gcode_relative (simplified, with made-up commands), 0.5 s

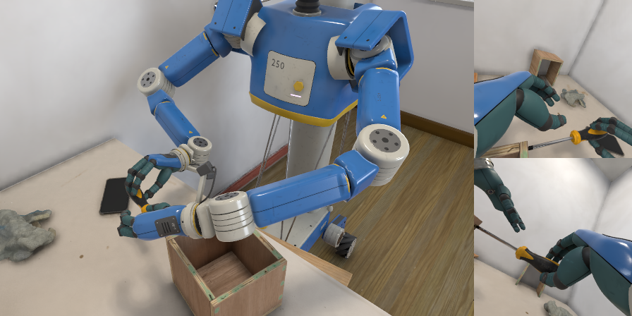R 635 -99 861, 89 4 -45, 45 -13 88, 26, tips 15 25 124, 24 65 125, 7 66 125. L 710 9 918, -25 -84 -48, -96 29 0, 30, tips 15 -24 125, 24 -69 126, 6 -69 125. Base. Camera 1004 483 1443, -64 -49 -59, -61 79 0

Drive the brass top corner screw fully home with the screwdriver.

T1 G91 G1 X0.4 Y0.3 Z-0.7 A0.0 B0.0 C0.0 S11.0
T2 G91 G1 X-35.0 Y-2.5 Z-23.6 A-7.1 B2.0 C-1.7 S29.8
